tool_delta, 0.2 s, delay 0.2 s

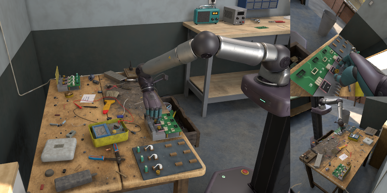R 44 654 1033, 0 100 0, 36 0 -93, 8, tips 14 31 124, 18 63 126, 7 45 66, -10 41 59, -22 41 53. Base. Camera 714, 0 46 89, 100 1 0

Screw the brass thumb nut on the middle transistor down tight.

R500500500500500500492t493510500i508491499m500500503r500500502l501500501 B500500500
